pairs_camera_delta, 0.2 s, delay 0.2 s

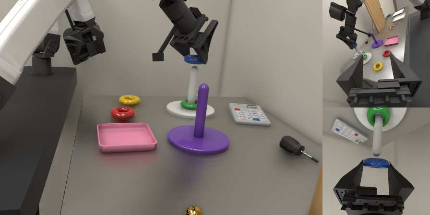R 101 -145 875, 55 48 68, -64 -28 71, 69. L -224 -222 942, 62 41 -67, -77 46 -43, 75. Camera 1093, 7 -95 -31

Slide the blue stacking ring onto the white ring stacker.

R: position x=-2 y=+37 z=+10 rotation rx=+0.0 ry=-0.1 rz=-0.4 grip=-10 | L: position x=+0 y=+0 z=+0
